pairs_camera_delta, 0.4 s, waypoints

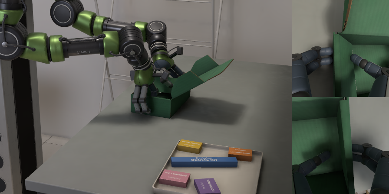R 9 46 1464, 11 98 18, -39 21 -90, 40, tips 0 -29 130, 12 28 131, -12 28 131. L 115 -23 1604, 49 86 -12, -47 15 -87, 35, tips 0 29 129, 12 -23 130, -12 -23 130. Base. Camera 558, 2 -94 -35

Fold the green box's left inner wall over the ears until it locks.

R: position x=-2 y=+6 z=+1 rotation rx=-0.8 ry=-0.3 rz=+0.8 grip=+11 thumb thumb_x=+0 thumb_y=-11 thumb_z=+4 index index_x=+0 index_y=+1 index_z=+0 middle middle_x=+0 middle_y=-1 middle_z=+0 | L: position x=+0 y=+5 z=+9 rotation rx=+2.3 ry=-1.1 rz=-3.0 grip=-4 thumb thumb_x=+0 thumb_y=+0 thumb_z=+1 index index_x=+0 index_y=+8 index_z=+0 middle middle_x=+0 middle_y=-1 middle_z=+0 | base forward=+0 left=+0 turn_left=+0.0
